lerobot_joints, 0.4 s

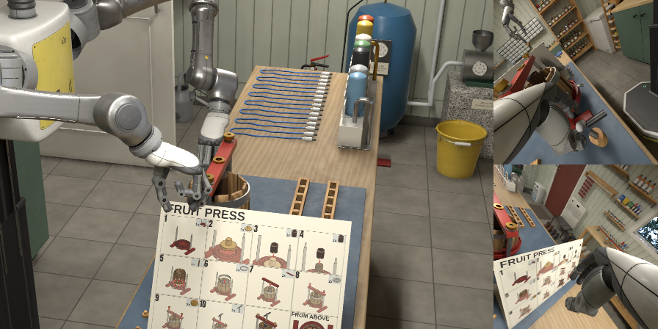R joints 92 104 -98 129 85 -39 23, 547 -400 370, 0 0 -100, 90 43 0, 33, tips 14 26 135, 26 75 135, 7 75 135, -11 44 71. L joints 89 70 -120 129 99 -15 -35, 462 200 151, 0 0 -100, 0 100 0, 42, tips 14 -22 134, 26 -80 135, 7 -80 135, -11 -44 71. Torso joints 903. Base. Camera 898 -1660 1110, -15 88 -45, 98 18 2
{"right_j1.pos": 92.4, "right_j2.pos": 104.2, "right_j3.pos": -97.7, "right_j4.pos": 129.4, "right_j5.pos": 85.2, "right_j6.pos": -39.0, "right_j7.pos": 23.2, "right_grip.pos": 32, "right_thumb_x.pos": 14.4, "right_thumb_y.pos": 25.7, "right_thumb_z.pos": 134.6, "right_index_x.pos": 25.6, "right_index_y.pos": 75.2, "right_index_z.pos": 135.4, "right_middle_x.pos": 6.7, "right_middle_y.pos": 75.3, "right_middle_z.pos": 135.3, "right_ring_x.pos": -10.6, "right_ring_y.pos": 43.7, "right_ring_z.pos": 71.1, "left_j1.pos": 88.7, "left_j2.pos": 70.4, "left_j3.pos": -119.5, "left_j4.pos": 129.2, "left_j5.pos": 99.3, "left_j6.pos": -15.4, "left_j7.pos": -35.1, "left_grip.pos": 41, "left_thumb_x.pos": 13.9, "left_thumb_y.pos": -21.6, "left_thumb_z.pos": 133.6, "left_index_x.pos": 25.6, "left_index_y.pos": -79.8, "left_index_z.pos": 135.2, "left_middle_x.pos": 6.6, "left_middle_y.pos": -80.1, "left_middle_z.pos": 135.0, "left_ring_x.pos": -10.6, "left_ring_y.pos": -43.5, "left_ring_z.pos": 71.1, "t1.pos": 903.2, "forward.pos": 0.0, "left.pos": 0.0, "turn_left.pos": 0.0}

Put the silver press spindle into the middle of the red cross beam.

{"right_j1.pos": 92.3, "right_j2.pos": 104.2, "right_j3.pos": -97.8, "right_j4.pos": 129.5, "right_j5.pos": 85.0, "right_j6.pos": -38.9, "right_j7.pos": 23.3, "right_grip.pos": 32, "right_thumb_x.pos": 14.2, "right_thumb_y.pos": 25.8, "right_thumb_z.pos": 134.6, "right_index_x.pos": 25.8, "right_index_y.pos": 75.8, "right_index_z.pos": 135.6, "right_middle_x.pos": 6.5, "right_middle_y.pos": 75.7, "right_middle_z.pos": 135.3, "right_ring_x.pos": -10.6, "right_ring_y.pos": 43.7, "right_ring_z.pos": 70.3, "left_j1.pos": 85.6, "left_j2.pos": 69.1, "left_j3.pos": -119.5, "left_j4.pos": 127.8, "left_j5.pos": 95.3, "left_j6.pos": -14.0, "left_j7.pos": -33.2, "left_grip.pos": 23, "left_thumb_x.pos": 14.8, "left_thumb_y.pos": -29.8, "left_thumb_z.pos": 132.7, "left_index_x.pos": 25.1, "left_index_y.pos": -74.7, "left_index_z.pos": 134.9, "left_middle_x.pos": 6.6, "left_middle_y.pos": -75.0, "left_middle_z.pos": 134.2, "left_ring_x.pos": -11.1, "left_ring_y.pos": -43.5, "left_ring_z.pos": 69.9, "t1.pos": 903.7, "forward.pos": 0.0, "left.pos": 0.0, "turn_left.pos": 0.0}
